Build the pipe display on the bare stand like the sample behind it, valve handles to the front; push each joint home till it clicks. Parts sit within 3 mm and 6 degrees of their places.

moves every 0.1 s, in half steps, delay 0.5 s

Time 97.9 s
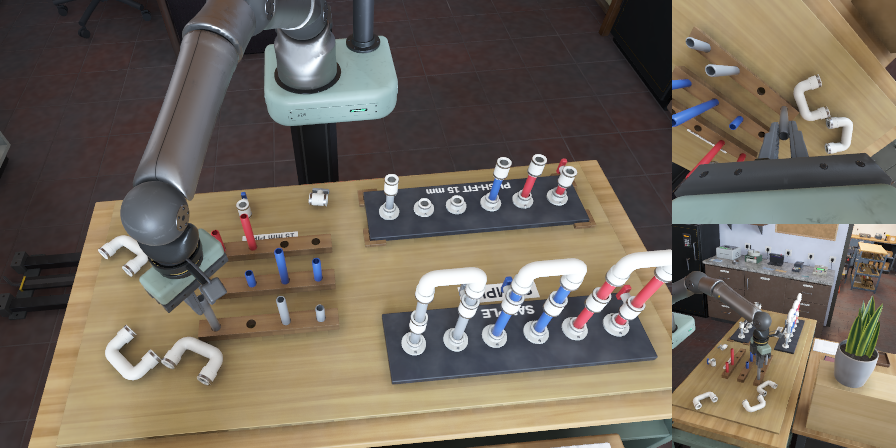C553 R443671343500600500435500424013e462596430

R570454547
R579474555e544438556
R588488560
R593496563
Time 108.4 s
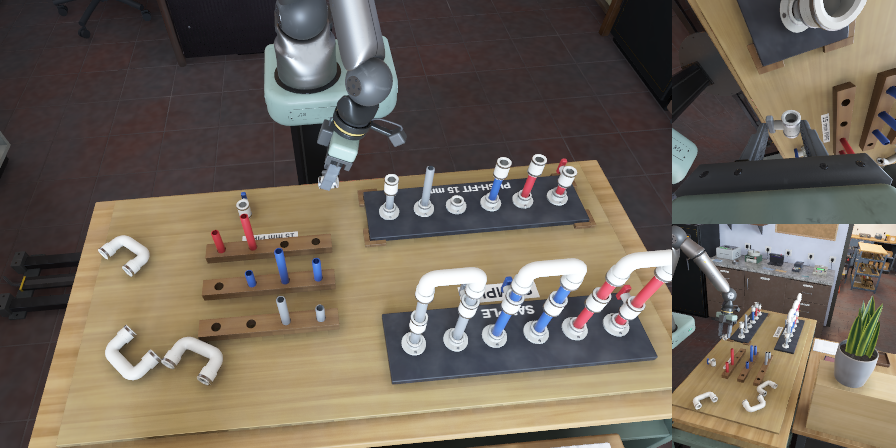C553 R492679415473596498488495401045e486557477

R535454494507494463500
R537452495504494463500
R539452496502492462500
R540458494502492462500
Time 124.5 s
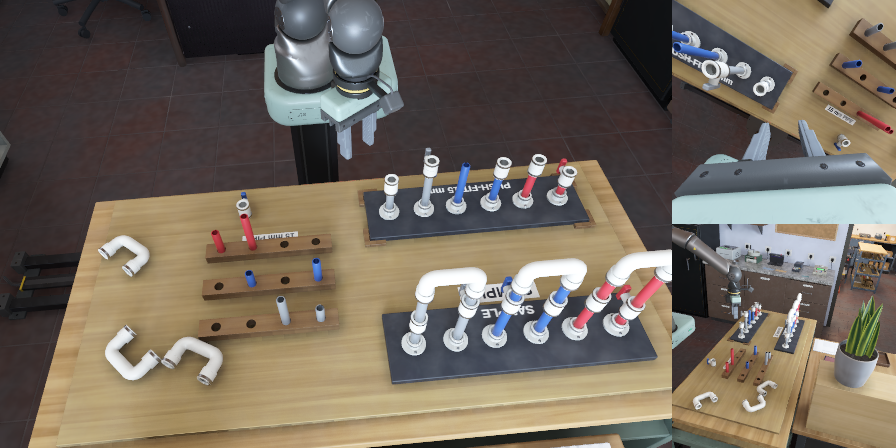C553 R499653407501600499419500441040e485554487

R417546498500526500500
R429566500499526502500
R438580500499526502500e506518444
R445588500500524500500
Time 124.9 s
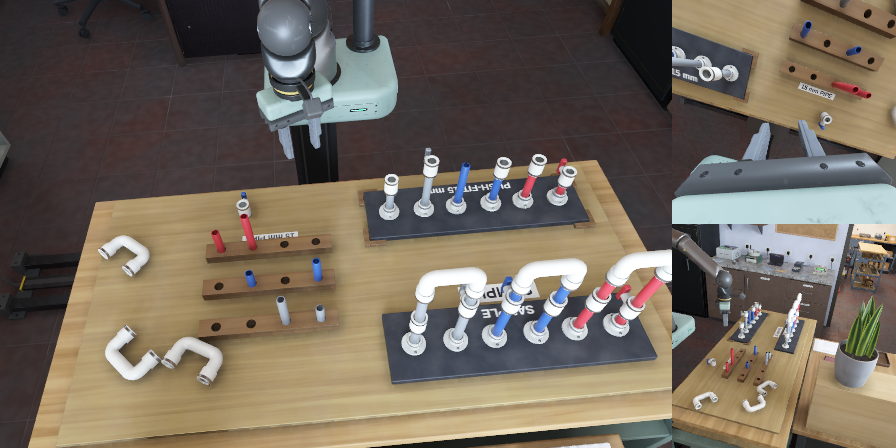C553 R475653407501600500409500458040e480554487

R454584497500520500500
R464572499499516502500
R478552499499510502500
R490530501500506500500
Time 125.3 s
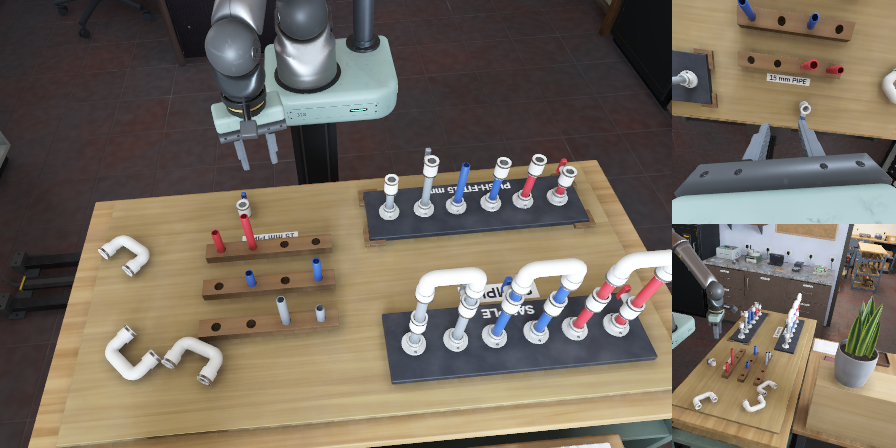C553 R458665407500600500403500477040e480557477

R497514501
hold
hold
hold
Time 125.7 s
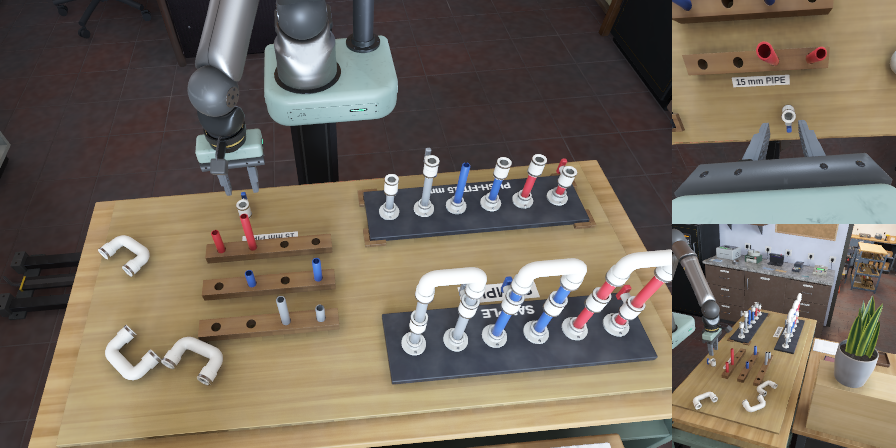C553 R449682407500600500400500491040e479562465

hold
hold
R498506499
R498514499
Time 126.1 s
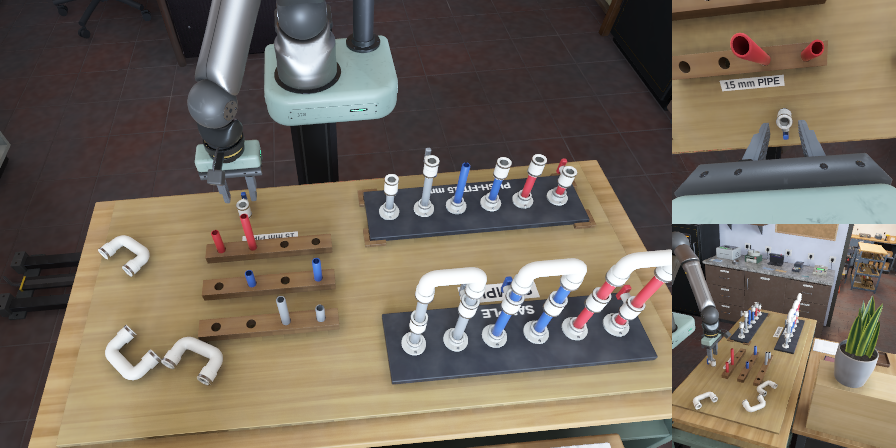C553 R448685407500600500400500492040e479563464

R500526500
R499534502
R500538500
R500534500
R500524500
R500514500
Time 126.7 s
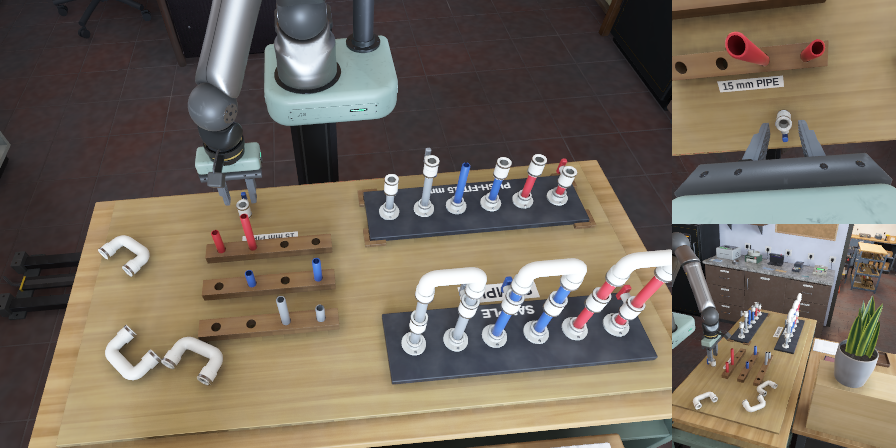C553 R448688407500600500400500492040e478564462

hold
R500502500
R500500500500500500460
hold
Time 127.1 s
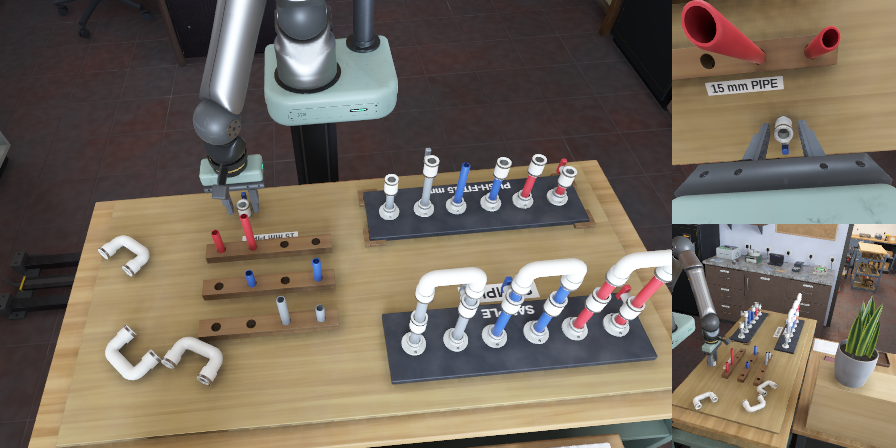C553 R448695407500600500400500492040e477567457

hold
hold
hold
hold
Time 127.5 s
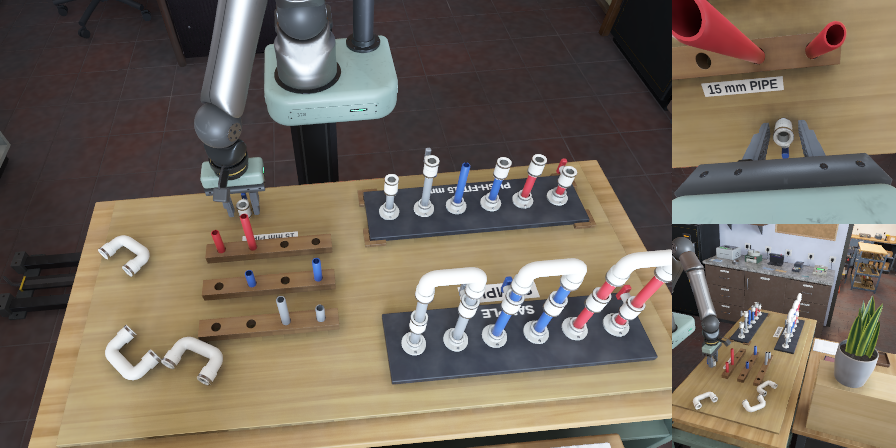C553 R448696407500600500400500492026e477567456

R502488501
R504470500
R513446501
R525426500
R540412502
R550404500500500500500
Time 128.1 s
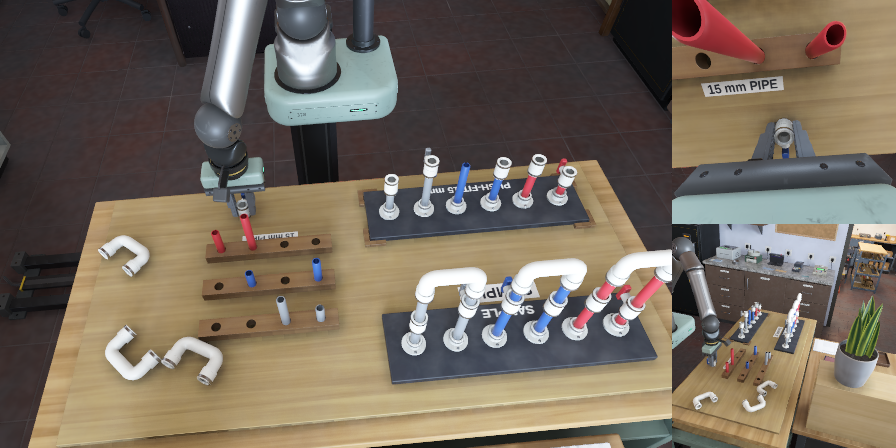C553 R448695407500600500400500492024e477567457

R555404500
R559406500
R562412500
R566418500
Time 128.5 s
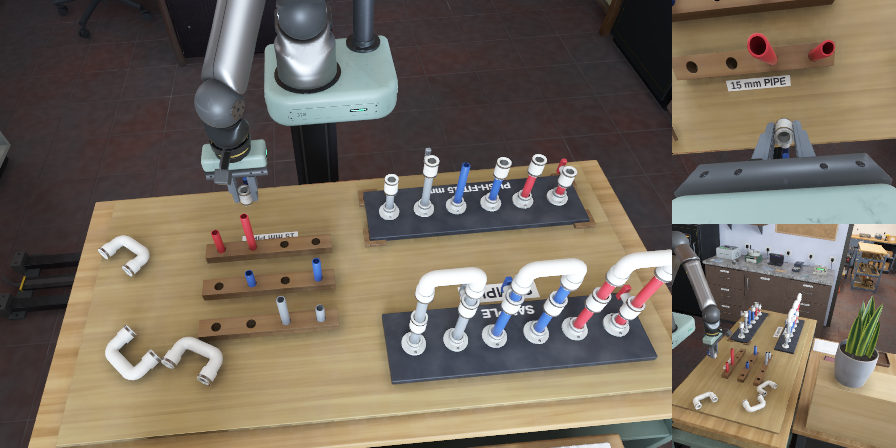C553 R453680407500600500400500492024e480560469

R577440501
R590462502
R603482499
R609494501
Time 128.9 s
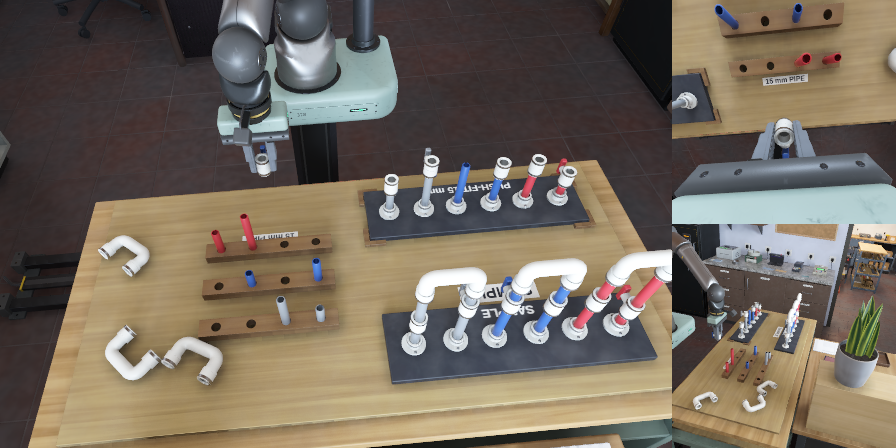C553 R466659407500600500400500492024e481555484

R614502501
R614500501
R612500500
R611502501
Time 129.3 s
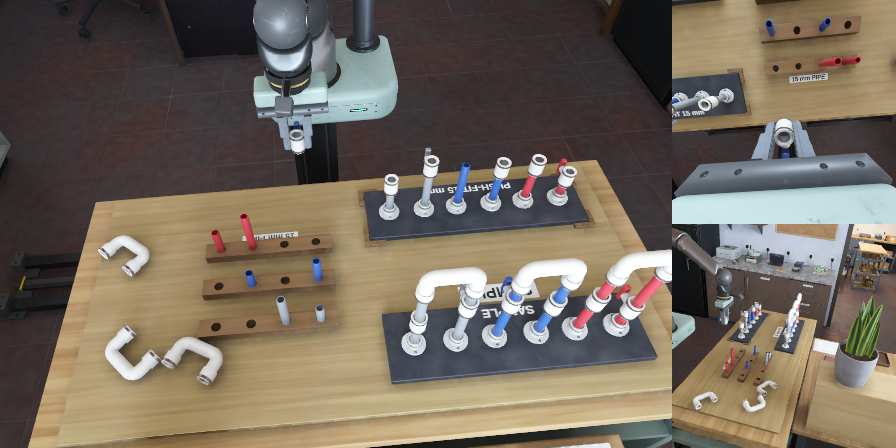C553 R485649407500600500400500492024e483554489

R611500501e543510485
R614500501
R614502501
R609504501
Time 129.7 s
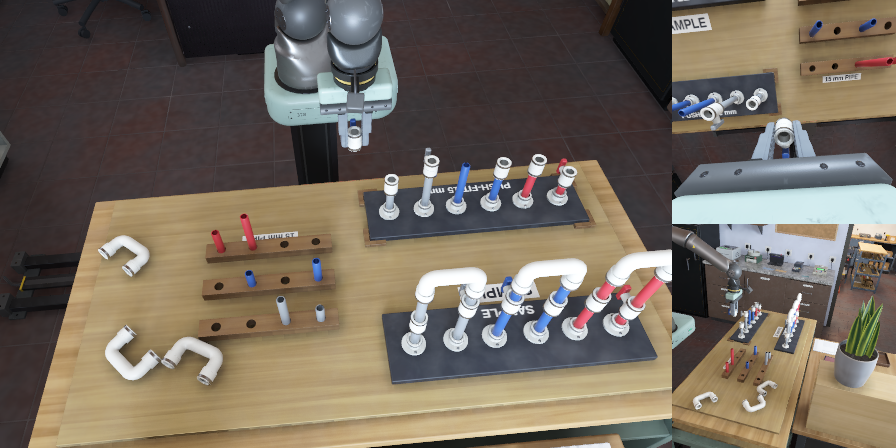C553 R510649407500600500400500492024e489555487

R597514503
R583528502
R556540498
R532546499
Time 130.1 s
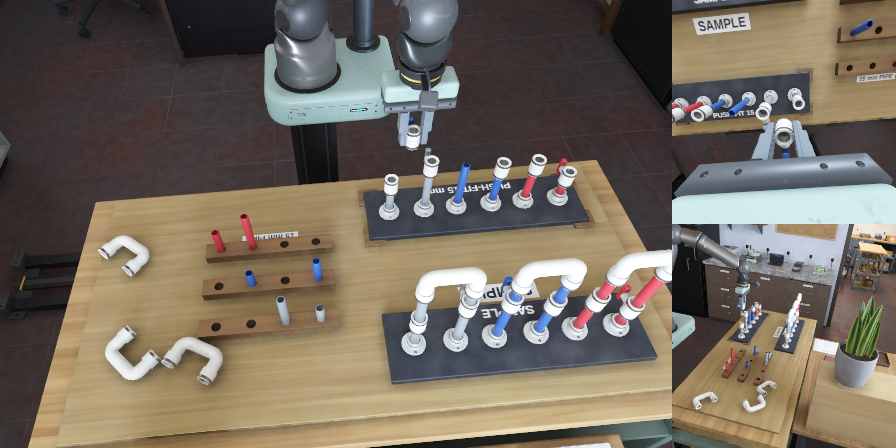C553 R535649406500600500400500492024e499558482

R513534501
R502520501
R498508499
hold
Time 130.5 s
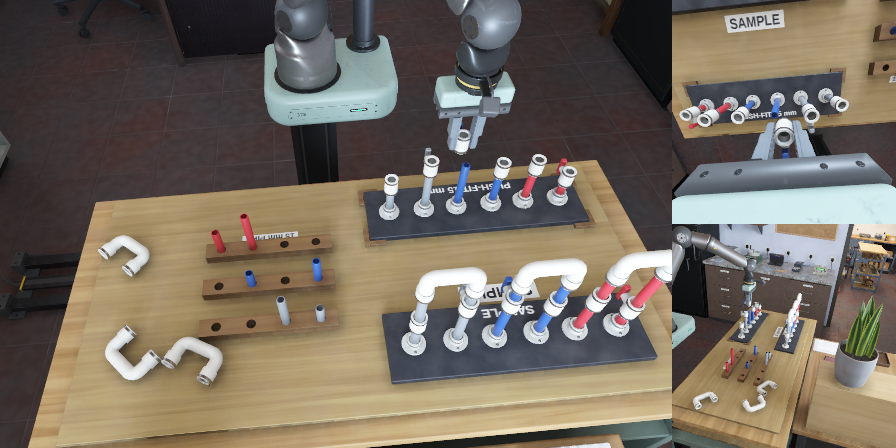C553 R553655406500600500400500492024e508562477

R500500500
hold
hold
R500504500
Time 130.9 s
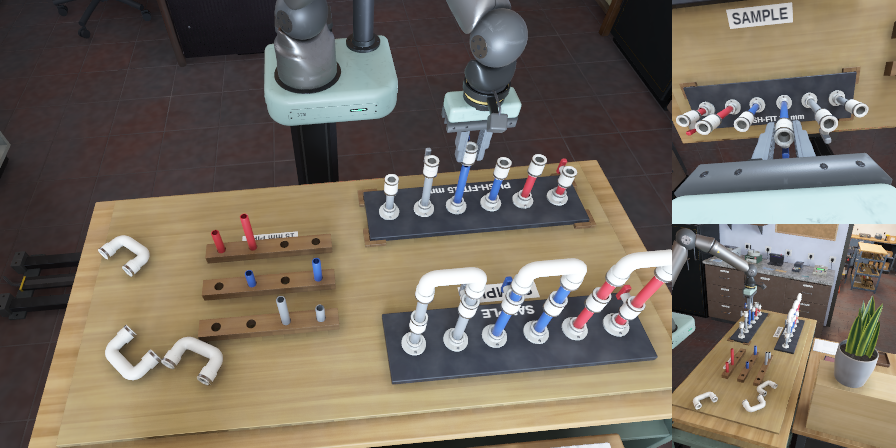C553 R554660406500600500400500492024e510564476

R500510500
R500516500500498500500
R500520500
R500528500
R500534500
R500540500
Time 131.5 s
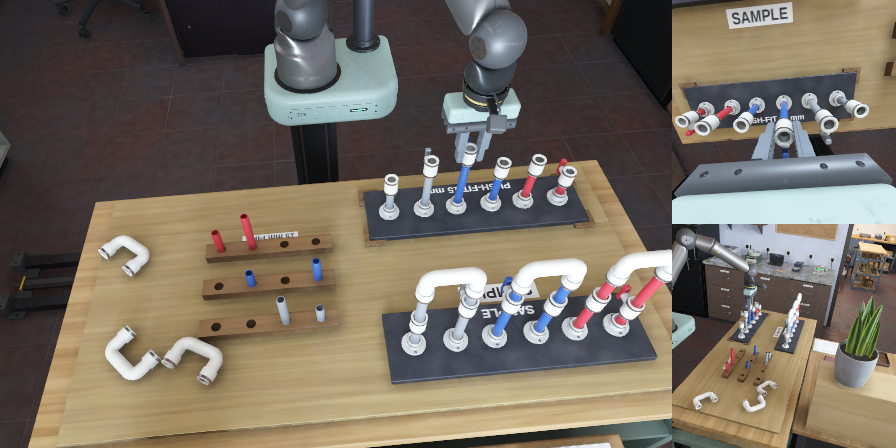C553 R554661406500600500400500492024e510564475

R500544500
R500542500
hold
R499534502
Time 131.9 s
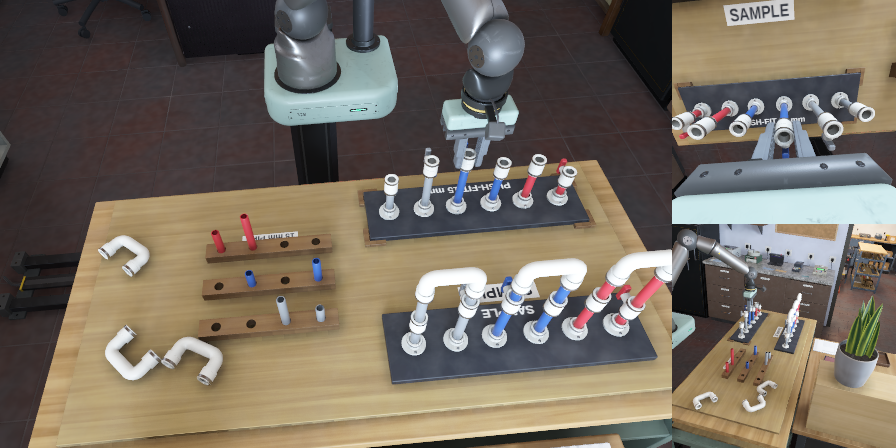C553 R554665406500600500400500491024e511565474

hold
R499532502
R499514502
R499498502
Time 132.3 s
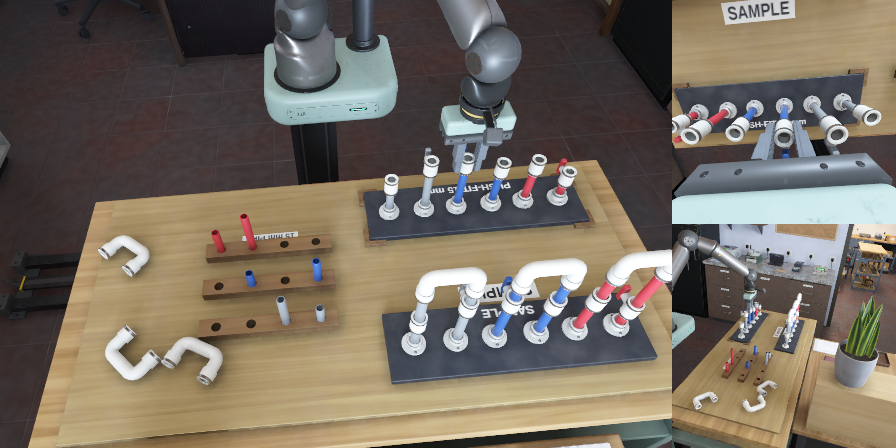C553 R554667406501600499400501491024e512565473

R499494502
hold
hold
R499494502502500501511
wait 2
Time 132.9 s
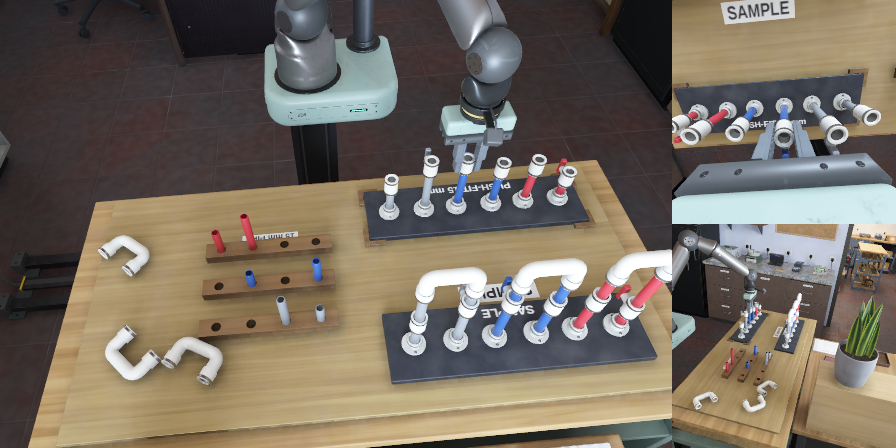C553 R554667406500600499400500491024e511565474

hold
R500494500
R500484500
R498466499
R496444498
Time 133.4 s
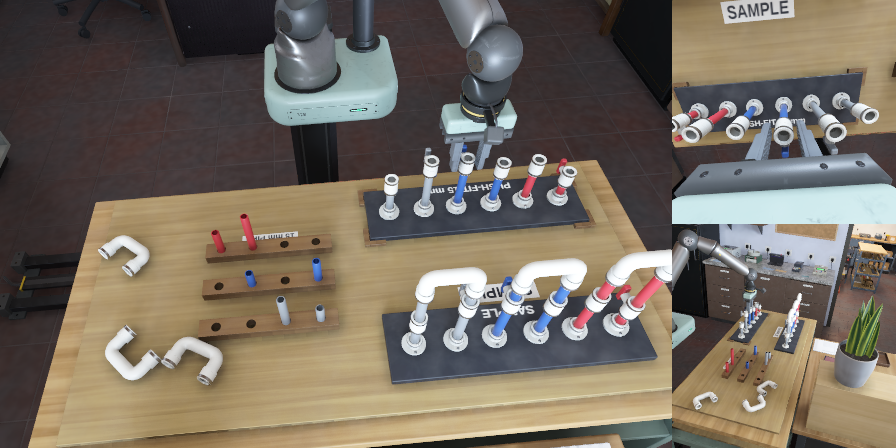C553 R554666407500600500400500491035e511565474

R488436489500500500495
R473446478
R454468463
R436492451
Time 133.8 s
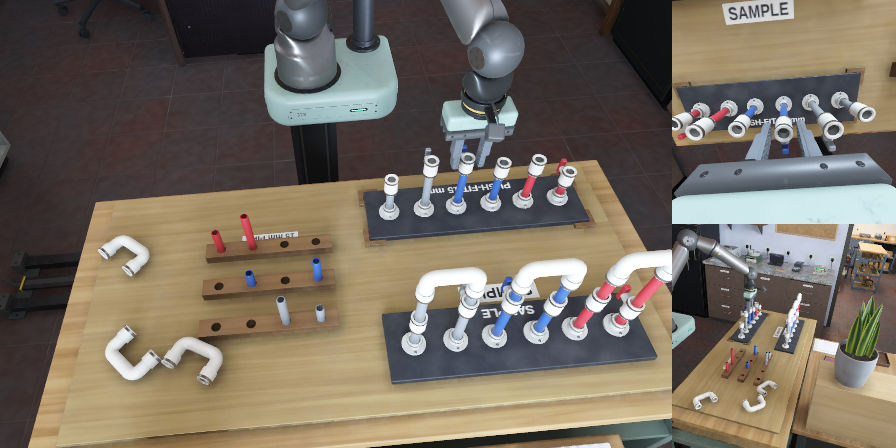C553 R554662406500600500400500491035e510564475

R425508441
R420516438e493510471
R418520437
R419520435
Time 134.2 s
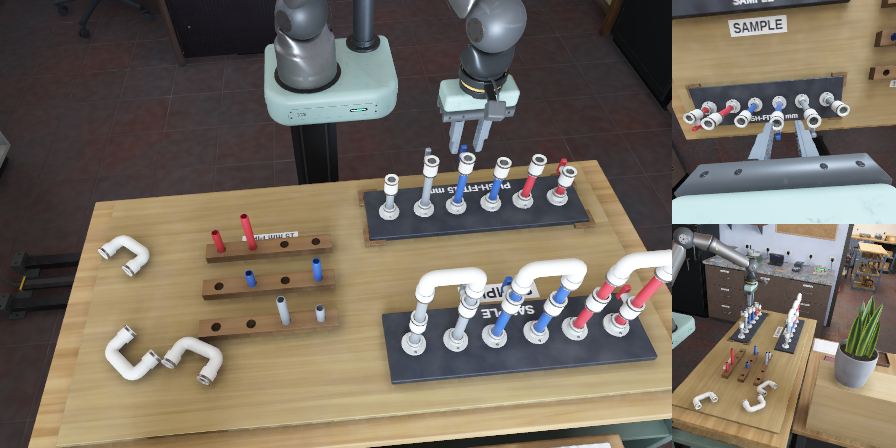C553 R548651402500600500400500491030e506562476

R417520434498502499500
R416520436
R416520436
R418520437
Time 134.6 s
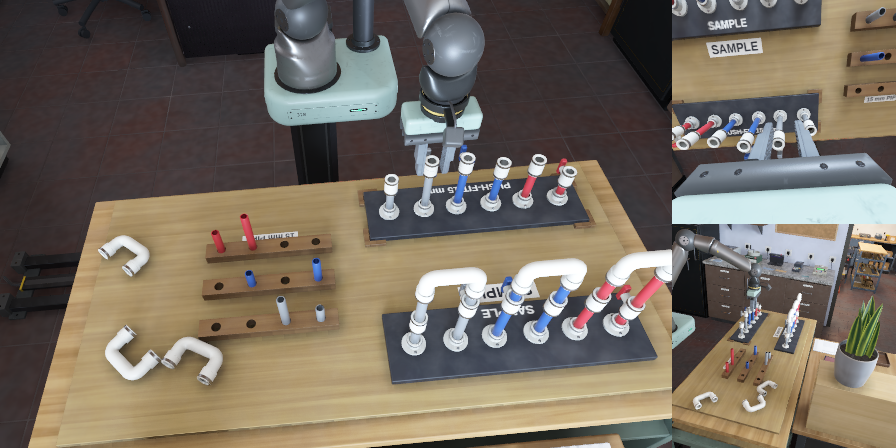C553 R531654389500600500400500491030e504564469

R418518437
R418518437
R418520437
R418520437
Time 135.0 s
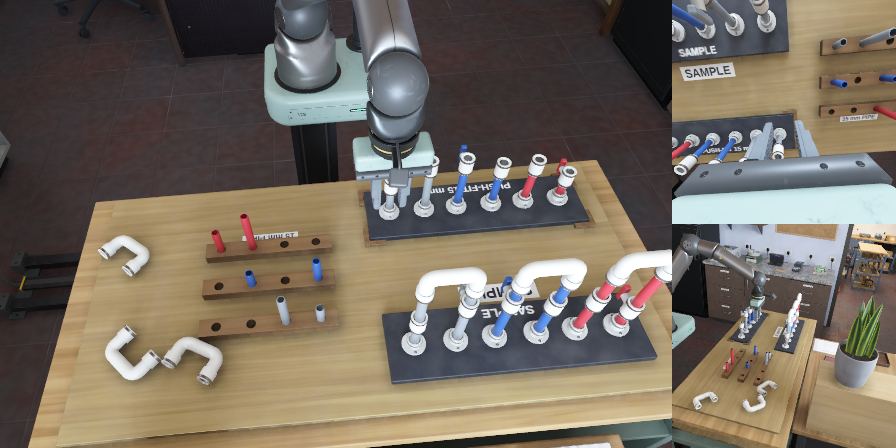C553 R512658375501600500400501492030e500569459

R420520438
R422522439
R433522447
R449524460
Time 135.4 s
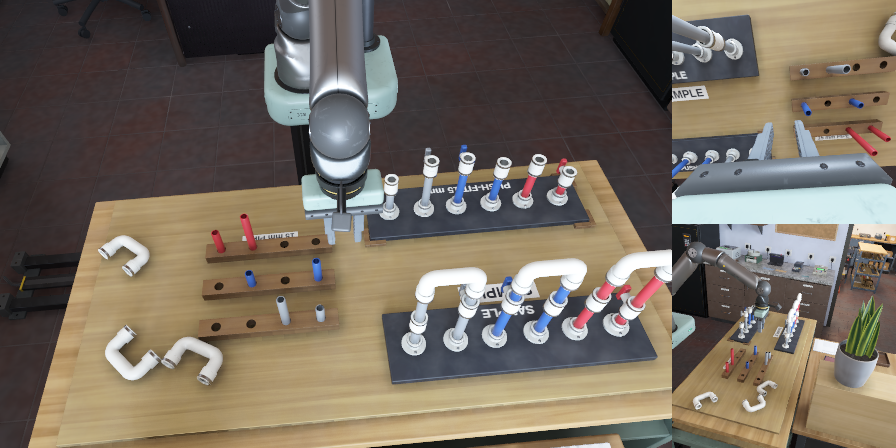C553 R494662361501600500400500492030e494576447

R468522476499502502500
R484518487
R494510494
R498504499
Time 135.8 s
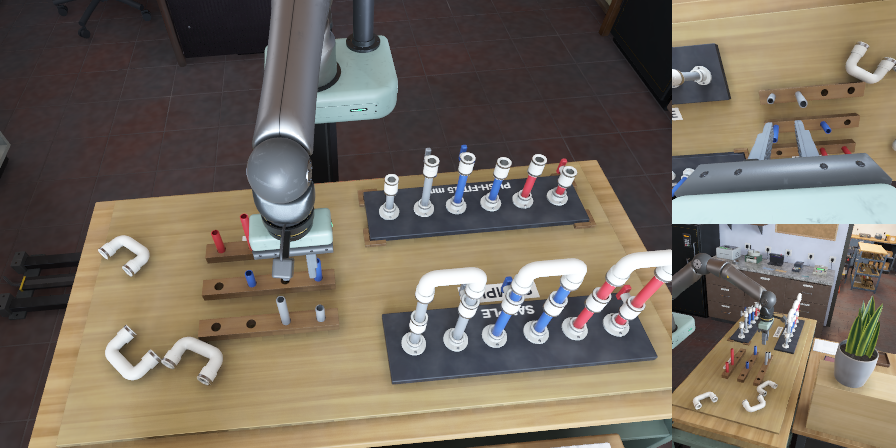C553 R477667349501600500400501492030e486586436

hold
hold
hold
hold
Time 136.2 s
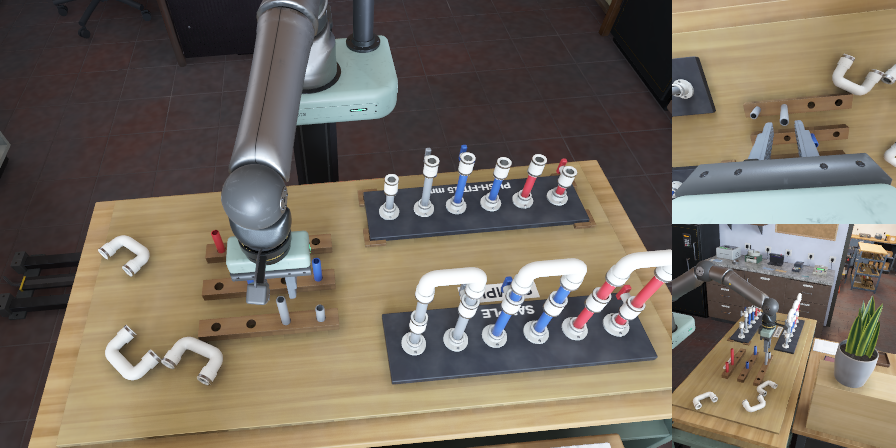C553 R473671345500600500400500493030e484590432

R500510500
R502520501501498498500
R502534501
R500540500
R501534498
R500522500
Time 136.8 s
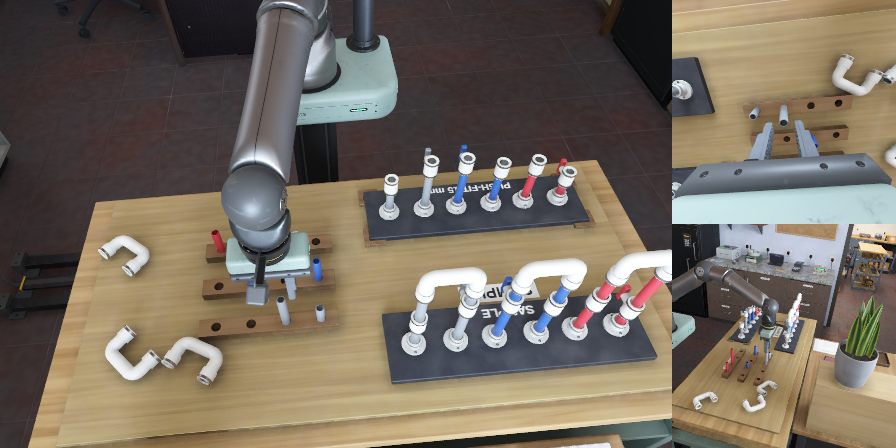C553 R473671345500600499400500493030e484590432

R500510500
hold
R500500500
R500500500500500500470
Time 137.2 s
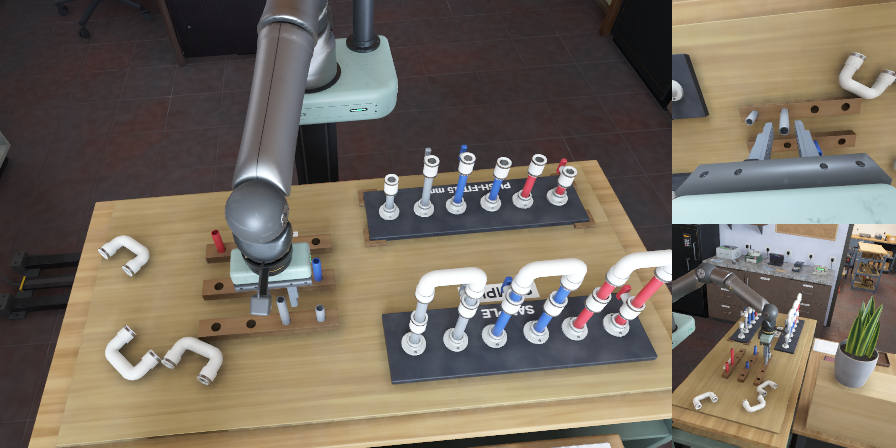C553 R473679345501600500400501492030e484593431

hold
R500500500
hold
hold
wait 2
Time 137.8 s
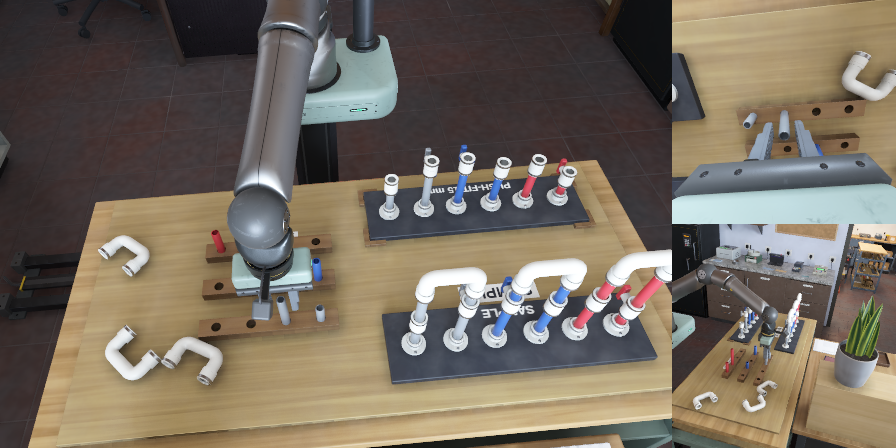C553 R473680345501600500400501492030e484593430

hold
R500488500
R500474500
R503452504
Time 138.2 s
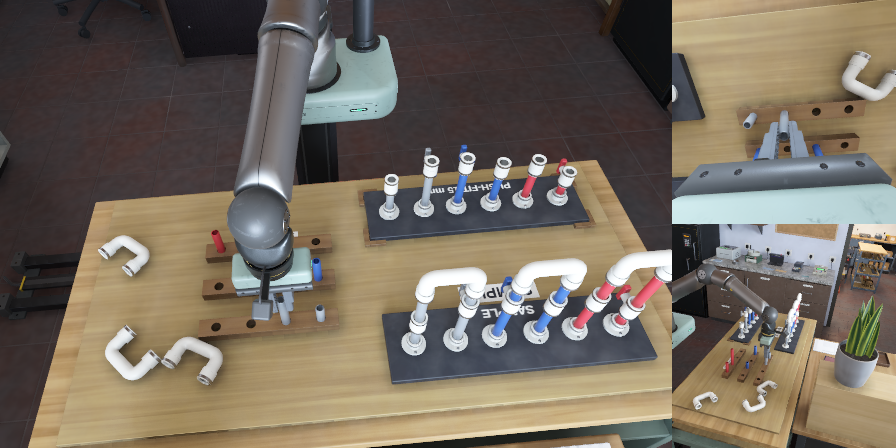C553 R473680345501600500400501492013e484593430

R507436508
R517430523
R531436540
R546450557e531444556
R557464570502500501500
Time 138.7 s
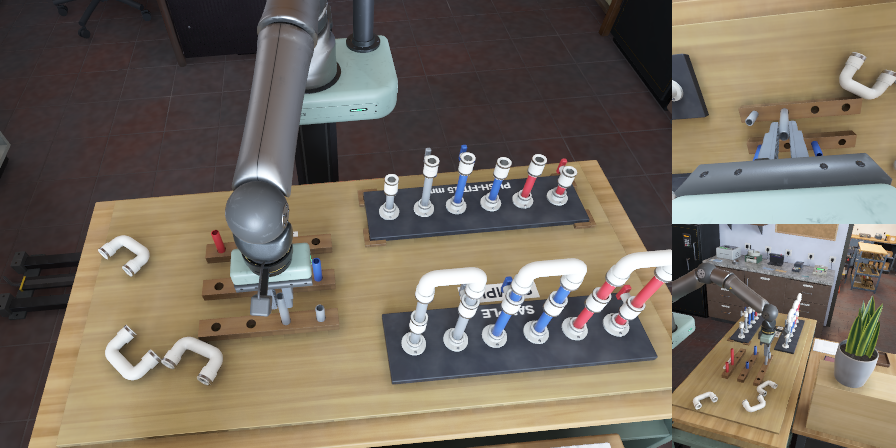C553 R473674345501600500400501492013e484591432

R564470578
R562472582
R564474583
R567474582
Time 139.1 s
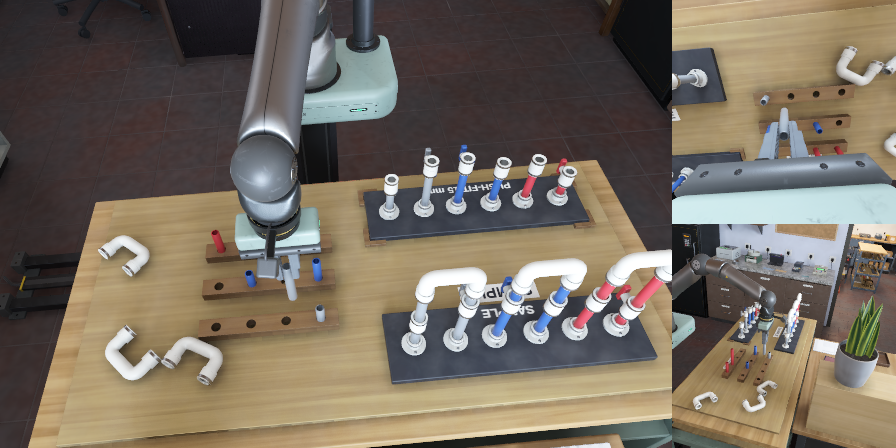C553 R479661353501600499400500492013e488581441

R565474581
R565474581
R565474581
R563474580
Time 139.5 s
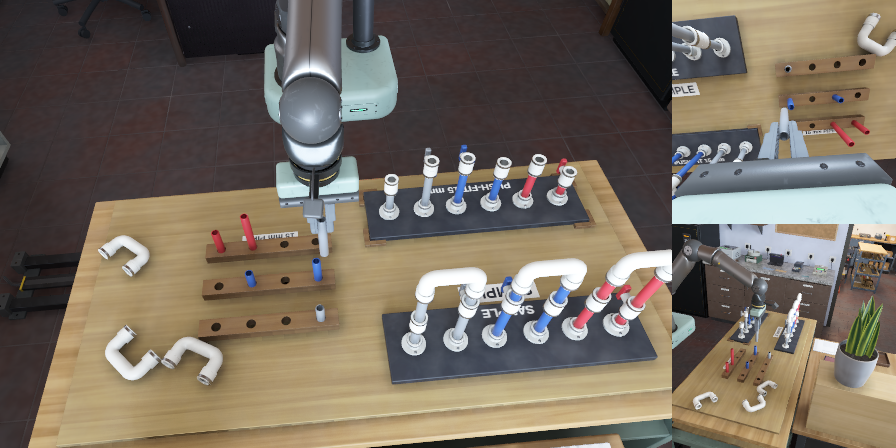C553 R494655371500600500400500492013e493568457

R557480575
R550490564
R537504545
R521512528
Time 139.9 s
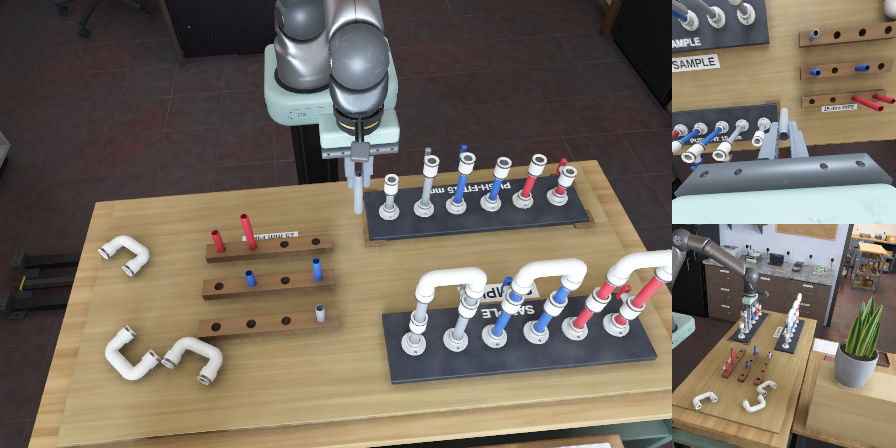C553 R508649389500600500400500492013e494560473

R511516513
R503514504
hold
hold
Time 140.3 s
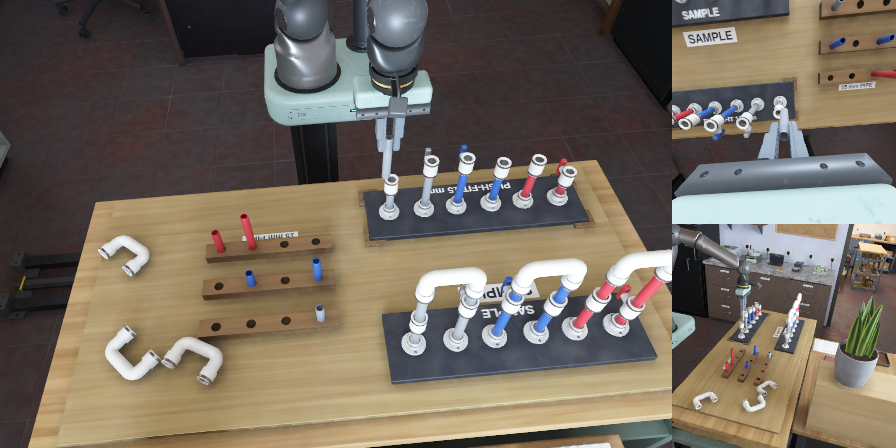C553 R519647402500600500400500492013e493556483

R501500498
hold
hold
hold
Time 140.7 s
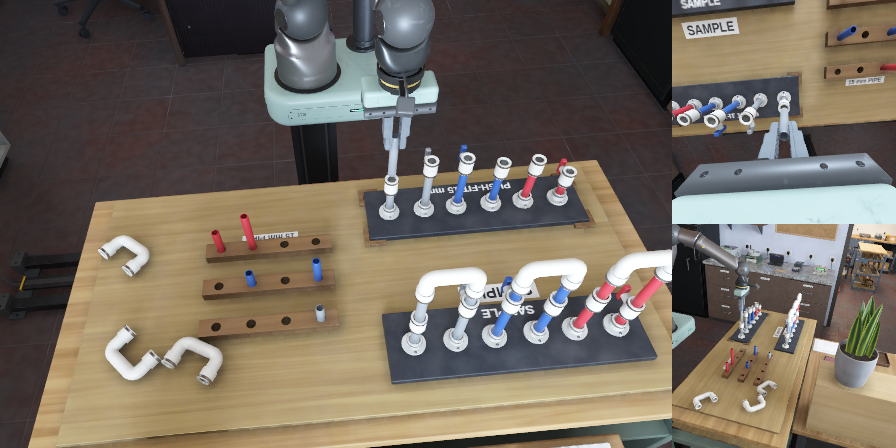C553 R521650404500600500400500492013e493556483

R500506500
R500512500498500499500
R500516500
R500520500
R500528500
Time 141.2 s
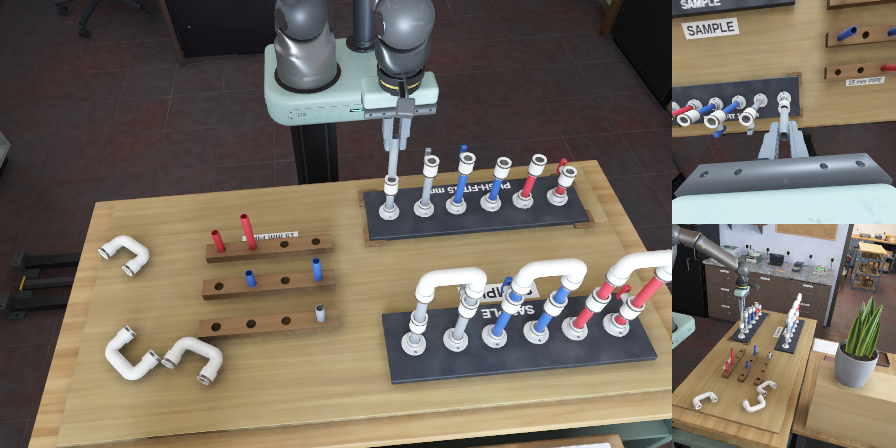C553 R521650404500600500400500492013e493556483

R500534500
R500532500
R500534500
R501536498
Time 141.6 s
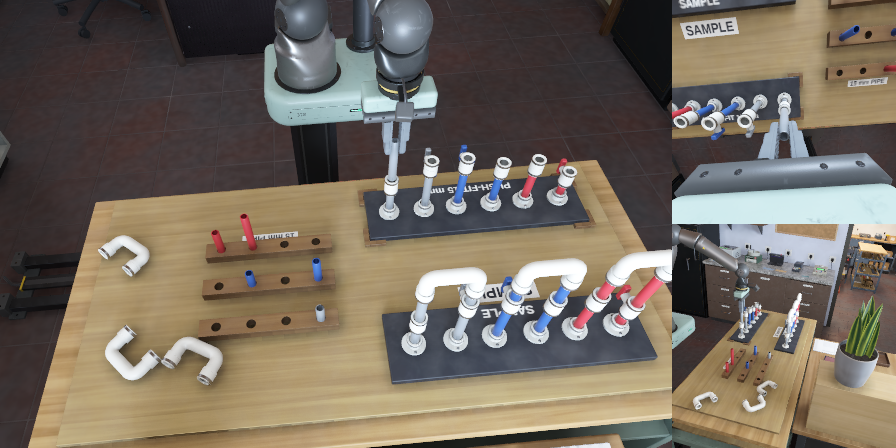C553 R521653404501600500400501492013e494557482

hold
R500536500
hold
R500532500
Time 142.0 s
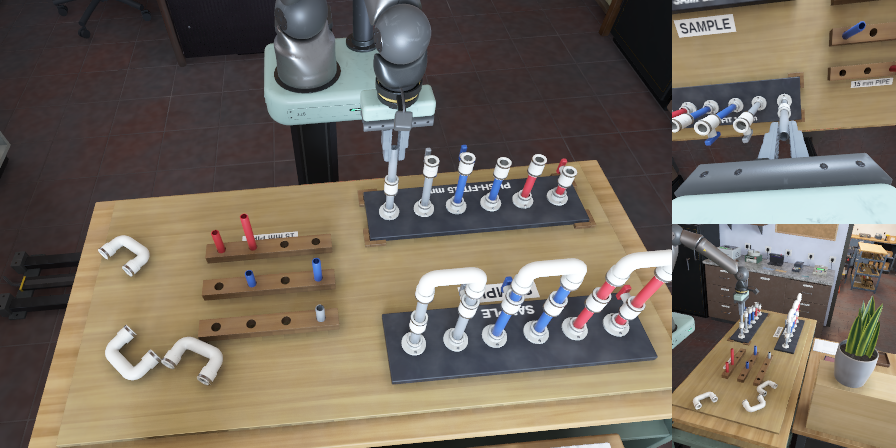C553 R521656404501600499400501492013e494557481

R500514500
R500498500
R500494500
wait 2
R500492500503500499512
